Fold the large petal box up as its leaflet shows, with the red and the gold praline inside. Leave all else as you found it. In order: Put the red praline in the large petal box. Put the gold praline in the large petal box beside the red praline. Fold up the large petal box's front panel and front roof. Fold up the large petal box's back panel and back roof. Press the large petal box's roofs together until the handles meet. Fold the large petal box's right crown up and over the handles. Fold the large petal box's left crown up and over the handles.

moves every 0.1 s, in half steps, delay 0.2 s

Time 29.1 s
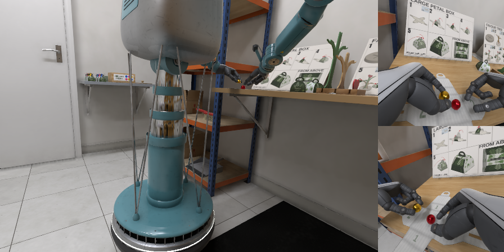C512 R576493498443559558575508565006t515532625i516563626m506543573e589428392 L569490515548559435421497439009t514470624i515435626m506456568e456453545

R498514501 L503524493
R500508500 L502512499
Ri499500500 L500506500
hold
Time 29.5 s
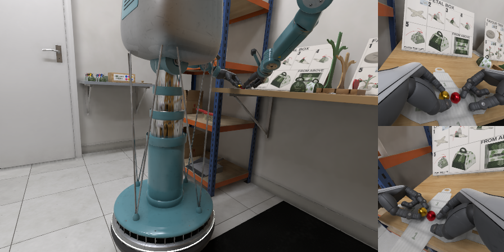C512 R576496499443558558575508565006t515532625i516561625m506543574e587430393 L570496513548559435421497439009t514470624i515435626m506456568e457454542

hold
Ri499502500 Lt500498500i500502500
L500500500t499500500i500501500
Lt500501500i500499500
Lt500502500i500498500
Ri498502501 Lt500502500i500497500
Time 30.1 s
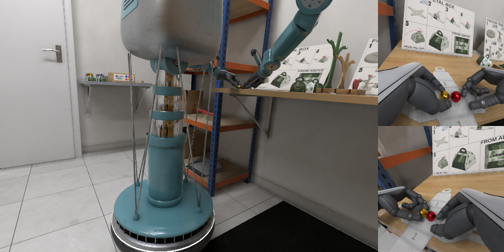C512 R576496499443558558575508565006t515532625i516561625m506543574e587430393 L570496513548559435421497439011t514471624i515434626m506456568e457454542

Lt500503500i500496500
Lt500509500i500490500m500500502
Lt501514500i500484499
Ri498503500 Lt501517500i500478498m500499503
Lt500518500i500474497m500500504
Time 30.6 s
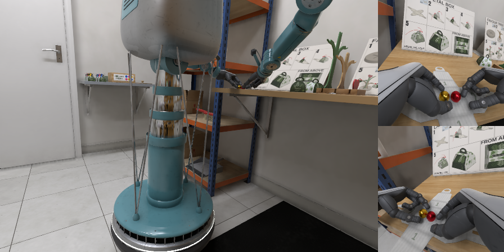C512 R576496499443558558575508565006t515532625i515561625m506543574e587430393 L570496513548559435421497439023t515479625i516426626m506456570e457454542

Lt500519500i500479499
Lt500518500i500486500
Ri498503501 Lt500517498i500492500m500500501
hold
